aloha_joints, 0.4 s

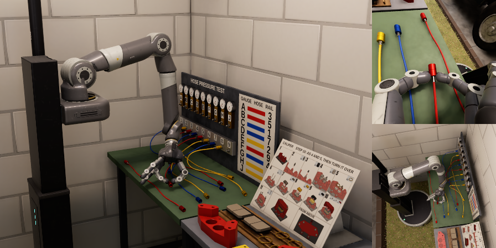R joints -6 70 -4 107 144 -52 88, 392 -153 33, -38 -61 -70, -90 43 11, 10, tips 0 -19 158, 30 119 162, 0 14 160, -30 118 163. Torso joints 986. Base. Camera -509 -1946 830, 47 85 -26, 88 -48 -1
[-0.096, 1.222, -0.063, 1.872, 2.515, -0.905, 1.544, 0.06, 0.000, -0.019, 0.158, 0.030, 0.119, 0.162, 0.000, 0.014, 0.160, -0.030, 0.118, 0.163, 0.986, 0.000, 0.000, 0.000]

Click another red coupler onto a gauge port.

[-0.254, 1.087, -0.035, 1.977, 2.444, -0.904, 1.580, 0.00, 0.000, -0.012, 0.154, 0.030, 0.113, 0.166, 0.000, 0.003, 0.154, -0.030, 0.113, 0.165, 0.986, 0.000, 0.000, 0.000]
